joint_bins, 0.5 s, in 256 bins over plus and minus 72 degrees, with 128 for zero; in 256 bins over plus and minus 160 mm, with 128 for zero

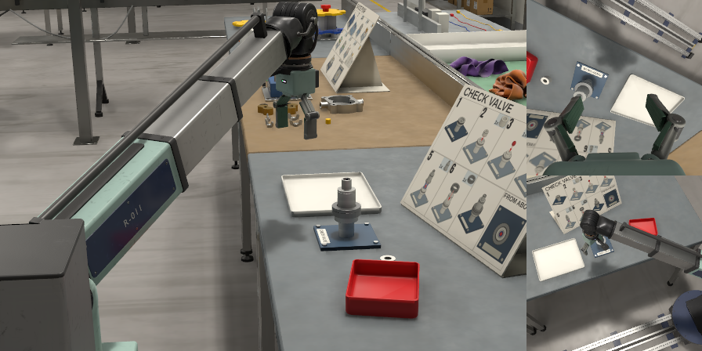R joints 33 108 176 176 0 -109 30, 695 -417 209, 0 0 -100, 89 45 0, 96. Torso joints 590. Base. Camera -1020 -263 673, 95 -5 -31, -6 -100 -2

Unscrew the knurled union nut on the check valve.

139 125 126 126 128 131 145 255 128 128 128 128
